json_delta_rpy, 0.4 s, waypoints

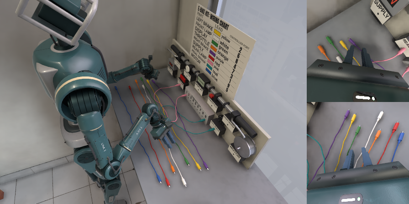R 375 -268 67, 34 -49 -80, -82 -57 0, 24. L 484 243 80, 43 39 -82, 66 -75 -1, 23. Base. Camera 89 -765 908, 26 67 -70, 93 -36 0

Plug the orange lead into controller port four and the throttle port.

{"right": {"position": {"x": -22.7, "y": -58.5, "z": -21.4}, "rotation": {"roll": 1.0, "pitch": 0.9, "yaw": -26.1}}, "left": {"position": {"x": -67.5, "y": 46.9, "z": -24.0}, "rotation": {"roll": 0.2, "pitch": -0.3, "yaw": 28.9}}}
